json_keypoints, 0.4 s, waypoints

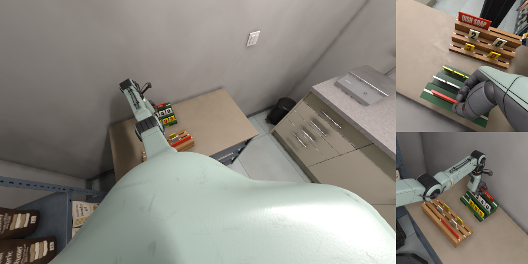R 779 86 137, 59 -21 -78, -80 -7 -59, 0, tips 24 36 150, 27 56 144, 7 43 87, -12 40 81. Camera 92 -21 889, 46 -15 -87, -31 -95 0
{"arm": {"points": [708.0, 111.0, 230.5, 787.1, 86.7, 143.0, 771.1, 85.3, 131.1], "thumb": [24.2, 35.7, 149.5], "index": [27.2, 55.6, 143.8], "middle": [7.5, 43.3, 86.8], "ring": [-12.3, 39.9, 80.9]}}

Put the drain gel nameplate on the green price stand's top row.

{"arm": {"points": [716.7, 112.6, 224.3, 796.0, 88.4, 136.9, 779.9, 87.1, 125.0], "thumb": [24.9, 38.5, 148.9], "index": [26.9, 52.5, 142.3], "middle": [7.5, 43.3, 86.7], "ring": [-12.2, 39.9, 80.8]}}
